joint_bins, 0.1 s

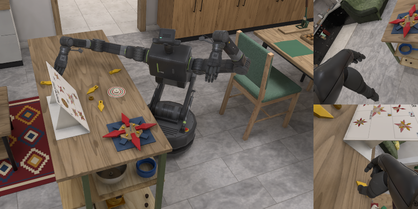R joints 140 93 -90 78 93 -77 -46, 491 -655 857, 14 -31 -94, 91 41 0, 25, tips 15 19 124, 15 74 125, 7 44 74, -10 40 66, -22 39 59. L joints 163 60 -81 95 99 -110 37, 460 326 1083, 0 0 -100, -100 0 0, 96, tips 15 12 123, 21 -106 124, 4 -106 125, -13 -107 122, -28 -104 102. Torso joints 64. Base. Camera 2035 456 2103, -75 -20 -63, -30 95 5

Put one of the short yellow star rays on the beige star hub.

124 117 129 102 129 133 115 67 128 128 128 128 128 128 128 128 128 128 128 128 128 128 128 128 128 128 128 128 128 128 255 128 128 128 128 128 128 128 128 128 128 128 128 128 128 128 128 128 128 128
